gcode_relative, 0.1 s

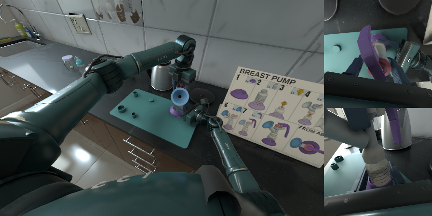R 591 96 54, 48 87 -13, 88 -48 -1, 47. L 593 100 150, 2 -2 -100, -45 -89 1, 62. Base. Head 19 46. Camera 106 26 528, 66 23 -72, 33 -95 0

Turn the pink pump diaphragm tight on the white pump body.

T1 G91 G1 X0.0 Y0.0 Z0.0 A0.0 B0.0 C0.0 S37.8
T2 G91 G1 X-0.1 Y0.4 Z11.0 A-0.1 B0.0 C0.4 S61.8
